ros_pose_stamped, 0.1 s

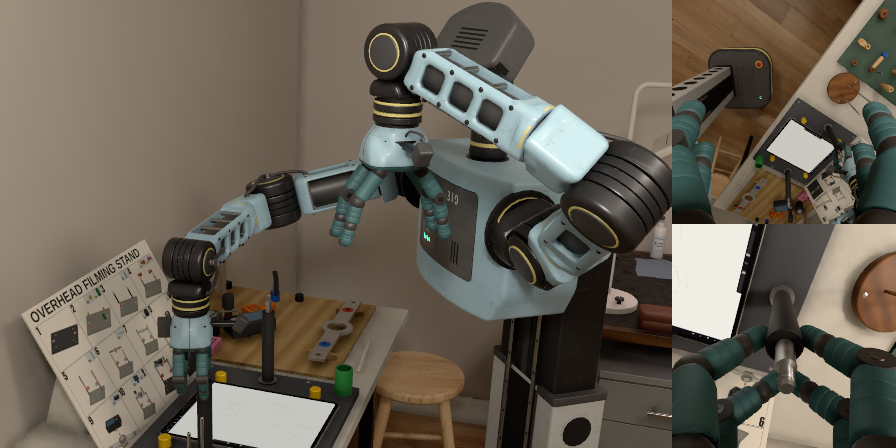R 522 -59 161, -1 2 -100, 23 97 2, 17, tips 19 -16 130, 19 17 130, -19 6 126, -19 -4 126. L 311 236 512, 0 0 -100, 100 0 0, 112, tips 19 66 131, 19 -66 131, -19 -66 131, -19 66 131. Base. Camera 695 1155 820, -31 -91 -29, -95 31 4
right_pose: {position: {x: 0.5222, y: -0.0585, z: 0.1609}, orientation: {x: -0.116, y: -0.993, z: -0.011, w: 0.004}}
right_gripper: {position: 0.0170}
right_thumb: {thumb_x: 0.0191, thumb_y: -0.0163, thumb_z: 0.1298}
right_index: {index_x: 0.0186, index_y: 0.0170, index_z: 0.1304}
right_middle: {middle_x: -0.0186, middle_y: 0.0057, middle_z: 0.1261}
right_ring: {ring_x: -0.0186, ring_y: -0.0040, ring_z: 0.1260}
left_pose: {position: {x: 0.3114, y: 0.2361, z: 0.5124}, orientation: {x: 0.707, y: 0.707, z: -0.002, w: 0.001}}
left_gripper: {position: 0.1117}
left_thumb: {thumb_x: 0.0186, thumb_y: 0.0661, thumb_z: 0.1310}
left_index: {index_x: 0.0186, index_y: -0.0661, index_z: 0.1310}
left_middle: {middle_x: -0.0186, middle_y: -0.0661, middle_z: 0.1310}
left_ring: {ring_x: -0.0186, ring_y: 0.0661, ring_z: 0.1310}
base: {forward: 0.0000, left: 0.0000, turn_left: 0.000}

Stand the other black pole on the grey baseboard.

right_pose: {position: {x: 0.5224, y: -0.0586, z: 0.1578}, orientation: {x: -0.111, y: -0.994, z: -0.008, w: 0.003}}
right_gripper: {position: 0.0023}
right_thumb: {thumb_x: 0.0191, thumb_y: 0.0078, thumb_z: 0.1178}
right_index: {index_x: 0.0176, index_y: -0.0211, index_z: 0.1059}
right_middle: {middle_x: -0.0186, middle_y: -0.0183, middle_z: 0.1095}
right_ring: {ring_x: -0.0186, ring_y: 0.0199, ring_z: 0.1093}
left_pose: {position: {x: 0.3120, y: 0.2360, z: 0.5123}, orientation: {x: 0.707, y: 0.707, z: -0.002, w: 0.000}}
base: {forward: 0.0000, left: -0.0002, turn_left: 0.000}
